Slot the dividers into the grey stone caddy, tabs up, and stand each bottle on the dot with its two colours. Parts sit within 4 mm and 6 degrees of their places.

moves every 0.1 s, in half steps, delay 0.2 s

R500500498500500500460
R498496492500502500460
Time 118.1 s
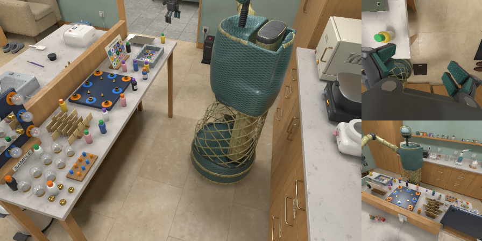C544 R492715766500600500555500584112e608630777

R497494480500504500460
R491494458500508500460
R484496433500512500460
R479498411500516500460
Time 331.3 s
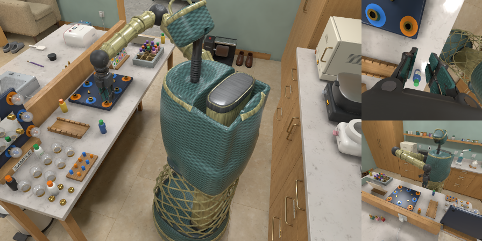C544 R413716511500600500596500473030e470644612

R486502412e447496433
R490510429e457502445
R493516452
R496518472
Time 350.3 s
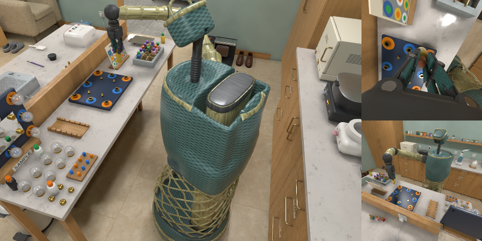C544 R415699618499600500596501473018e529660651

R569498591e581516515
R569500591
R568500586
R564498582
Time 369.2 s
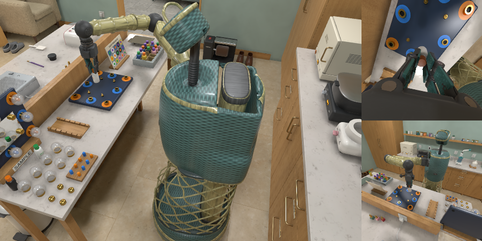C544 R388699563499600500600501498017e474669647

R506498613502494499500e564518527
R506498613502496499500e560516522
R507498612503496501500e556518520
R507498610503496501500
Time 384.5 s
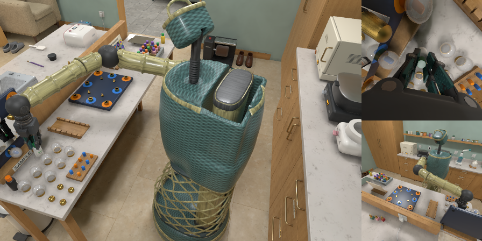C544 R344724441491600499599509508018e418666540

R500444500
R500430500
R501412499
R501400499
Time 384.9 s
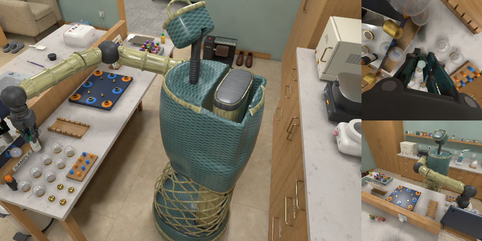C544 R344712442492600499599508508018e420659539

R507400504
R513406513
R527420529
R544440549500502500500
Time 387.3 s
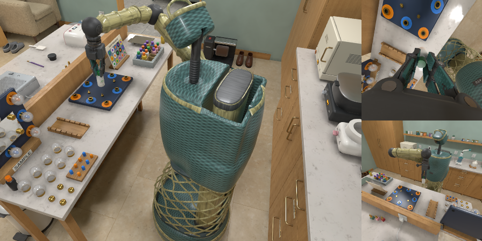C544 R409680525494600499600506494018e471648628

R500500497501500499500
hold
hold
R520500537500502500500
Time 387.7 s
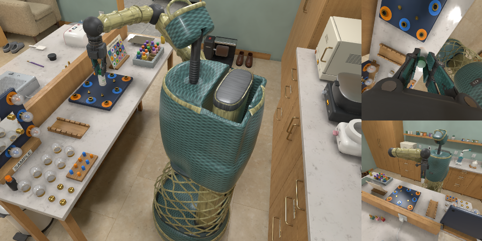C544 R409680525495600500600505494018e471647627

R542500575500504500500e578498554
R555498596499504499500e604490563
R553498594500504497500
R545500589501504499500
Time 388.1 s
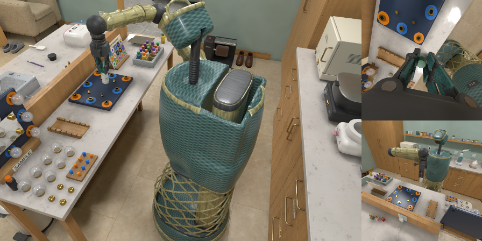C544 R415681536495600500600505492018e485647636

R543500590501504499500
R545498594500506497500
R545498594
R540498590501504499500e598508532
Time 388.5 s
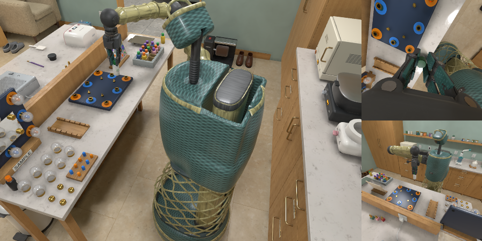C544 R425681556496600500599504489018e505651647

R539498592501504499500e598506526
R538498593501504499500
R536500594501504499500
R533500594501506499500
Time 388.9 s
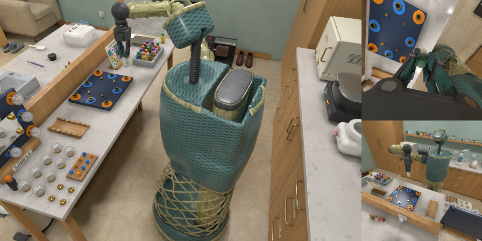C544 R434680576496600500599504486018e526654653

R533498594501506499500
R532498593501504499500e567534512
R531500594501504499500
R526500596501504499500
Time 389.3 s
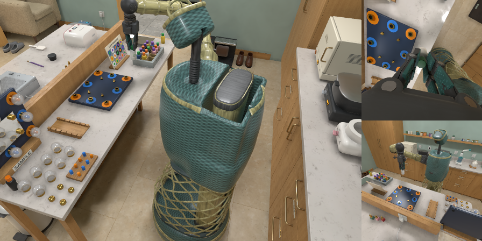C544 R441680596497600500598503482018e542660657

R526498596501504499500
R524498596501504499500
R524502596501504499500
R521510599501506499500
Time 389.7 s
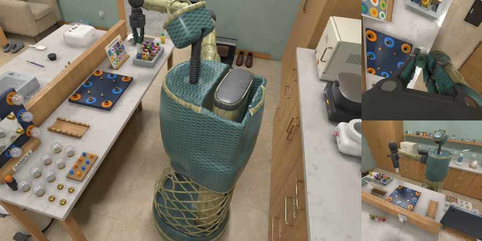C544 R447680617498600500598502479018e555666658

R519522597e535530501
R516538592501504499500
R515550585501504499500
R511558572501504499500
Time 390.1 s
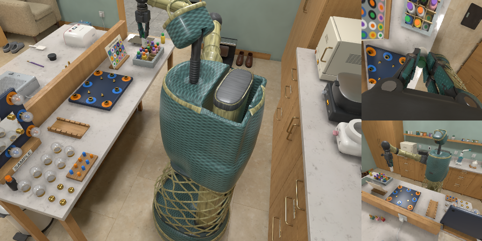C544 R452684638499600499597501476018e564672658

R506560554
R502560533
R502554516
R500542506
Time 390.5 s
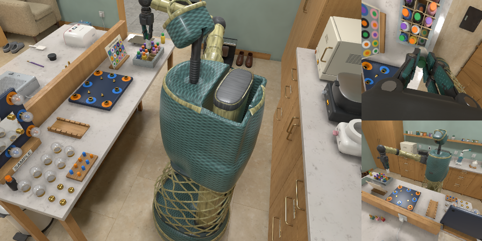C544 R454697653500600499596500474018e569676657

R499528499
R497514497
hold
hold
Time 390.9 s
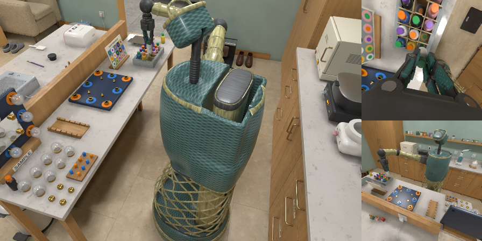C544 R455705654500600500597500474018e571678657

R500498497
hold
hold
hold
R500498497
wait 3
R499512499
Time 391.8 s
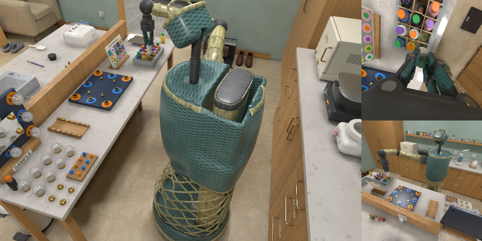C544 R455705654500600500597500474018e571678657

R499528499
R499538499
R499540499
R501540499
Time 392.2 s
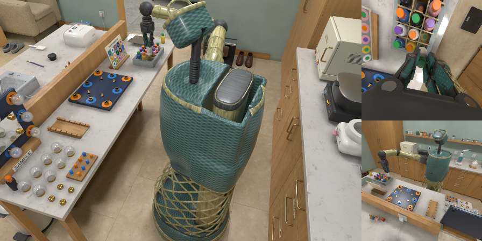C544 R454710654500600500597500474018e572679657

R501540499
R500540500
R499542499
R500540497
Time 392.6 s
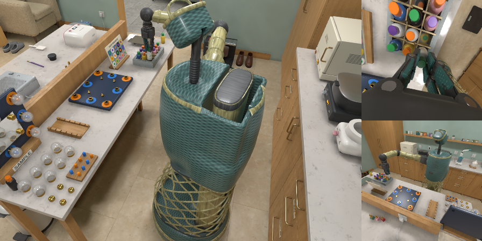C544 R454720654500600500597500474018e573681657

R500534497
R499522499
R499514499
hold
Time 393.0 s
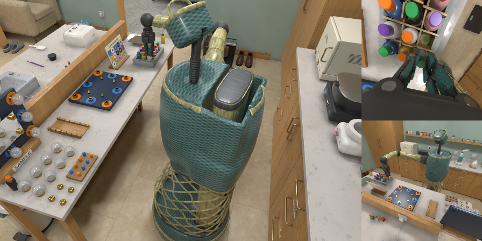C544 R454727654500600500597500474018e574682657

hold
R500502497501502499511
hold
R501500499500500500500
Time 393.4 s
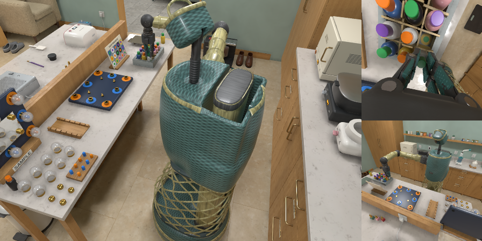C544 R454728654500600500596501473020e574683657

R500498500
R499494499
R500476497
R499454496e493498501
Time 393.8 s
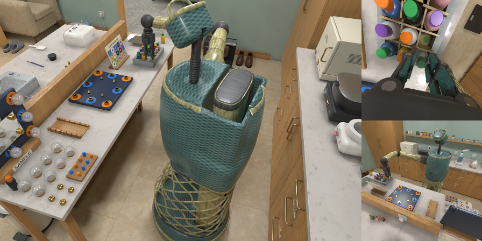C544 R454728654499600500596501473030e574683657

R494442489
R487446476500502500500
R473466454501504501500
R461486434501508501500
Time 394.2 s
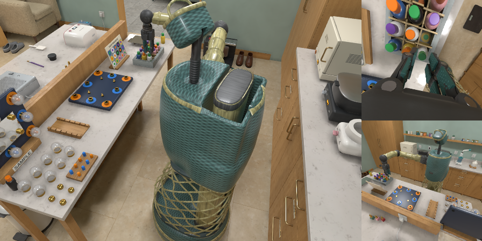C544 R453717652499600500596501473030e572681657

R450498417501508501500
R444500406501510501500
R441500400501510501500e428488508
R441498400500510503500
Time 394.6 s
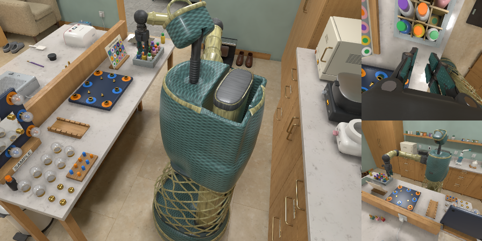C544 R443716635498600502594502467030e561677659

R442500402500510503500
R444498403501510504500
R442498402501508504500
R442498402501510504500e408482491
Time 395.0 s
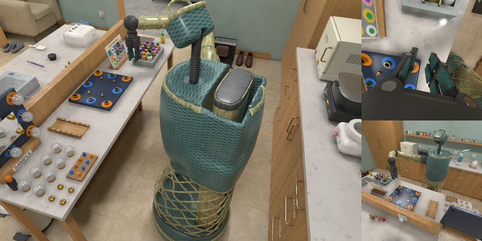C544 R431716614496600503591505460030e543673659

R442500402500510503500e404484487
R441500403500510503500e402482483
R441498403501510504500e398480476
R442498402501510504500e399480471
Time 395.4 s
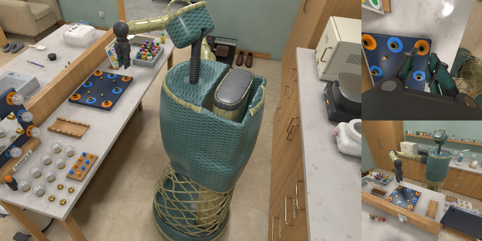C544 R419716593495600505588507453030e522669656

R442500402500508503500e399478466
R442500402500508503500e398482461
R442498402501510504500e399484457
R442498402501510504500e402482451
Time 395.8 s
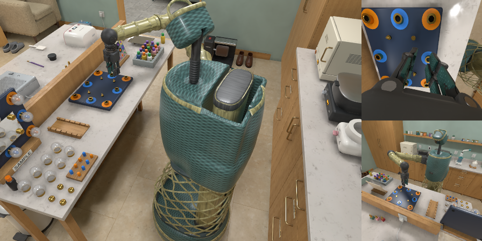C544 R406716572493600506585509448030e500664649

R444500403501510504500e403480444
R444500403501510504500e406484442
R442500402500510503500e407486437
R442498402500510503500e409486430
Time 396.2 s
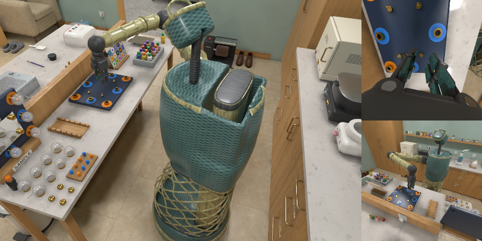C544 R394716551491599509580512441030e478660637

R442498402501510504500e413490429
R444500403501508504500
R444500403501508504500
R442500404501510504500
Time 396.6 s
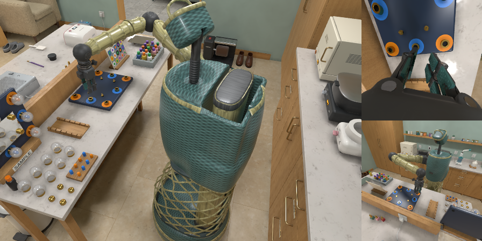C544 R381716530491599510575514436030e459658621

R445498407501510504500e433492417
R451500416501508504500e441498423
R460500433500506503500e454500435
R468498449500504503500e467498451
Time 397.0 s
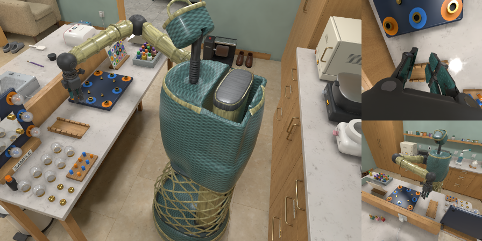C544 R370716511490599512570516431030e444656603

R480498466500504503500
R490500482
R496502496
R499502501
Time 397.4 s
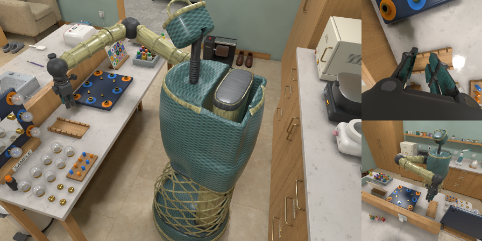C544 R365716502489599513568517429030e439655595

hold
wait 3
R501500501
R501500501
R501500501
